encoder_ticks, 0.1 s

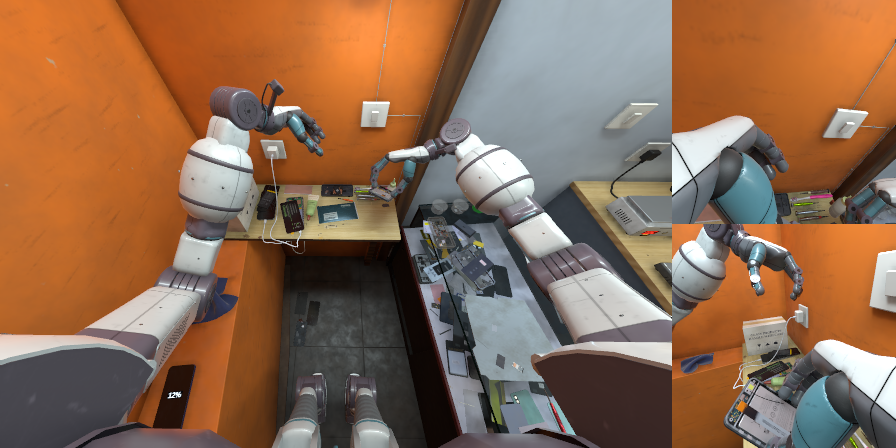R joints 48 37 -36 81 101 -81 -27, 641 -163 958, -48 37 -80, 51 85 9, 52, tips 21 25 153, 30 95 154, 6 98 155. L joints 39 19 -14 109 46 -84 50, 696 62 1095, -8 -69 -72, -99 -4 14, 66, tips 21 -15 153, 30 -101 155, 6 -101 154. Torso joints 558. Camera 113 1 1526, 55 1 -83, 1 -100 0
2592,2472,1643,2964,3197,1122,1735,52,21,25,153,30,95,154,6,98,155,2489,2264,1889,3288,2572,1094,2617,66,21,-15,153,30,-101,155,6,-101,154,558

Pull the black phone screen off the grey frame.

2577,2475,1659,2954,3220,1138,1808,37,24,48,148,30,84,153,6,86,152,2467,2244,1902,3279,2582,1099,2652,65,22,-15,153,30,-101,155,6,-101,154,558
